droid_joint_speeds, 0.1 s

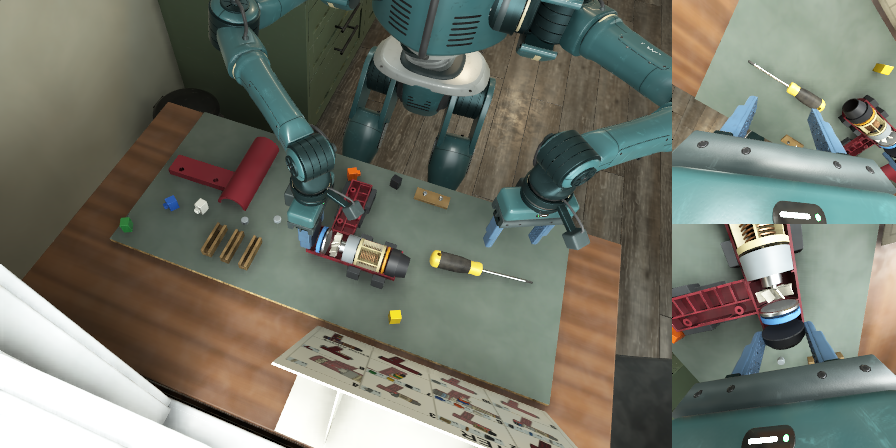R joints 94 19 -102 73 -83 81 -38, 544 -85 76, 0 0 -100, 100 2 0, 55. L joints 97 52 -89 98 -85 95 -108, 477 260 156, 0 0 -100, 44 -90 1, 72. Torso joints 345. Base. Camera 973 99 839, -51 -16 -85, -36 93 3

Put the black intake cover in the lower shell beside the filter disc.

[0.01, -0.05, 0.01, -0.02, 0.01, 0.01, 0.03, 0.53, 0.00, 0.00, 0.00, 0.00, 0.00, 0.00, 0.00, 0.35, 0.000, 0.000, 0.000, 0.00]
